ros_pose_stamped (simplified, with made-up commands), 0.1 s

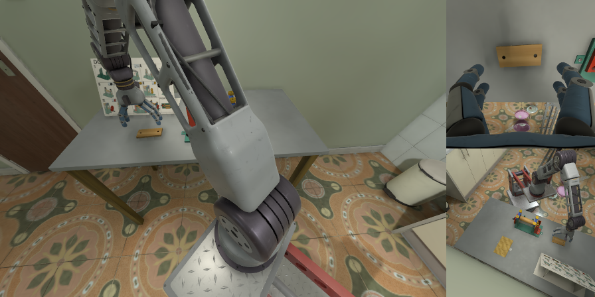R 896 -69 91, 1 1 -100, -71 -70 -1, 123, tips 19 -70 147, 18 69 147, -18 69 147, -18 -69 147. Base. Head -51 47. Camera 292 128 480, 43 -53 -73, -78 -62 0
pose: {position: {x: 0.8960, y: -0.0686, z: 0.0911}, orientation: {x: -0.922, y: 0.387, z: -0.001, w: 0.004}}
gripper: {position: 0.1231}
thumb: {thumb_x: 0.0189, thumb_y: -0.0696, thumb_z: 0.1467}
index: {index_x: 0.0184, index_y: 0.0694, index_z: 0.1470}
middle: {middle_x: -0.0184, middle_y: 0.0693, middle_z: 0.1467}
ring: {ring_x: -0.0184, ring_y: -0.0690, ring_z: 0.1467}
base: {forward: 0.0000, left: 0.0000, turn_left: 0.000}
head: {pan: -0.898, tilt: 0.817}

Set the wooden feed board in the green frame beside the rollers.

pose: {position: {x: 0.8990, y: -0.0662, z: 0.0491}, orientation: {x: -0.929, y: 0.371, z: 0.001, w: 0.000}}
gripper: {position: 0.1228}
thumb: {thumb_x: 0.0188, thumb_y: -0.0695, thumb_z: 0.1467}
middle: {middle_x: -0.0184, middle_y: 0.0694, middle_z: 0.1471}
ring: {ring_x: -0.0184, ring_y: -0.0696, ring_z: 0.1471}
head: {pan: -0.895, tilt: 0.817}
